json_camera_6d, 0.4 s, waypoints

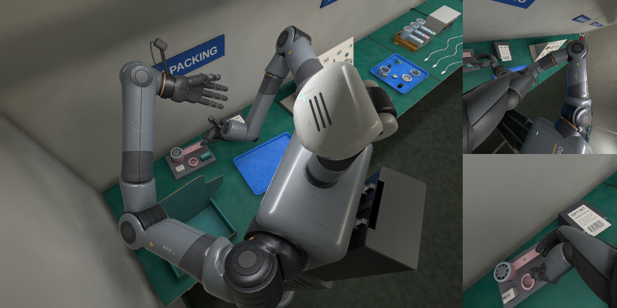R -117 -60 1087, -72 49 50, 21 -53 82, 34, tips 17 22 124, 26 72 124, 6 73 125, -13 40 66. L -19 -159 656, 95 30 -12, -18 19 -97, 28, tips 58 -103 74, 33 -143 96, 6 -153 101, -22 -144 97. Base. Camera 1838, 2 -50 -87
{"right": {"position": [-0.117, -0.060, 1.087], "rotation": [-0.664, -0.695, -0.275, 0.212, -0.528, 0.822], "gripper": 0.034, "thumb": [0.017, 0.022, 0.124], "index": [0.026, 0.072, 0.124], "middle": [0.006, 0.073, 0.125], "ring": [-0.013, 0.040, 0.066]}, "left": {"position": [-0.019, -0.159, 0.656], "rotation": [0.264, -0.936, -0.231, -0.180, 0.188, -0.966], "gripper": 0.028, "thumb": [0.058, -0.103, 0.074], "index": [0.033, -0.143, 0.096], "middle": [0.006, -0.153, 0.101], "ring": [-0.022, -0.144, 0.097]}, "base": [0.000, 0.000, 0.000]}

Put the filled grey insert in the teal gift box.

{"right": {"position": [-0.146, -0.076, 1.069], "rotation": [-0.571, -0.820, -0.034, 0.355, -0.284, 0.890], "gripper": 0.034, "thumb": [0.017, 0.022, 0.124], "index": [0.026, 0.072, 0.124], "middle": [0.006, 0.073, 0.125], "ring": [-0.013, 0.041, 0.066]}, "left": {"position": [-0.031, -0.170, 0.656], "rotation": [0.402, -0.915, 0.029, -0.118, -0.083, -0.990], "gripper": 0.028, "thumb": [0.058, -0.104, 0.074], "index": [0.034, -0.143, 0.096], "middle": [0.006, -0.152, 0.102], "ring": [-0.022, -0.144, 0.097]}, "base": [0.001, 0.000, -0.001]}
